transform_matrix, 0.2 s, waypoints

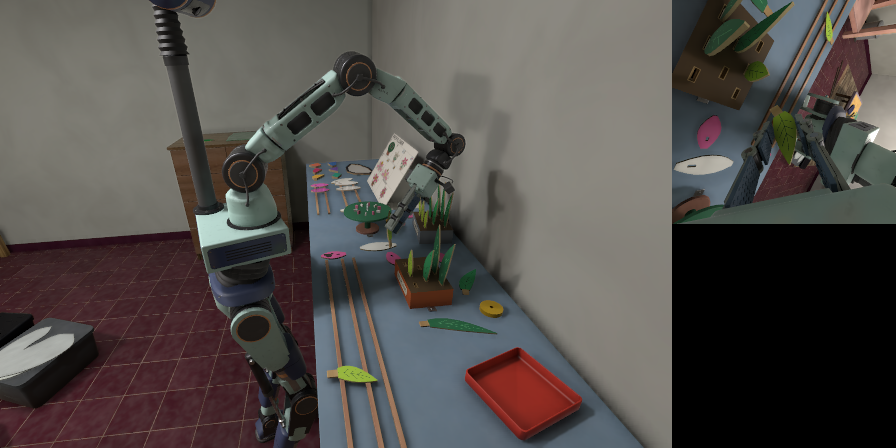R 415 -124 1011, -65 -3 -76, -66 -48 57, 38. Base. Camera -93 -897 1460, 34 83 -43, 92 -40 -4
matrix: 0.385 -0.659 -0.646 0.415 -0.874 -0.485 -0.027 -0.124 -0.295 0.575 -0.763 1.011; gripper: 0.038
base: 0.000 0.000 0.000

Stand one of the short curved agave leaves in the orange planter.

matrix: 0.624 -0.452 -0.637 0.439 -0.651 -0.752 -0.104 -0.139 -0.432 0.480 -0.764 0.991; gripper: 0.030
